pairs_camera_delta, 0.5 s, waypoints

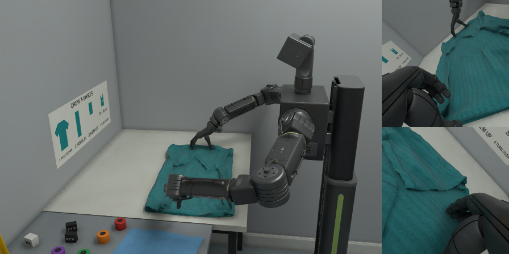R 57 111 1926, 0 94 34, -100 -2 7, 81, tips 13 -11 103, 17 89 104, 3 90 105, -11 90 102, -23 88 86. L -47 266 1331, -2 80 60, 14 60 -79, 35, tips 13 -16 104, 18 -63 105, 3 -63 105, -10 -63 102, -23 -65 92. Base. Camera 775, -3 -94 -34

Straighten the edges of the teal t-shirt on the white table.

R: position x=+0 y=+1 z=+0 rotation rx=+0.0 ry=+0.1 rz=-0.2 thumb thumb_x=+0 thumb_y=+0 thumb_z=+0 index index_x=+0 index_y=-1 index_z=+1 middle middle_x=+1 middle_y=+0 middle_z=+0 ring ring_x=+0 ring_y=+0 ring_z=+0 little little_x=+0 little_y=+0 little_z=+0 | L: position x=+81 y=+6 z=-16 rotation rx=+0.3 ry=+8.6 rz=+3.0 grip=-1 thumb thumb_x=+0 thumb_y=+0 thumb_z=+0 index index_x=+0 index_y=+0 index_z=+0 middle middle_x=+0 middle_y=+0 middle_z=+0 ring ring_x=+0 ring_y=+0 ring_z=+0 little little_x=+0 little_y=+1 little_z=+0 | base forward=+0 left=+0 turn_left=+0.0
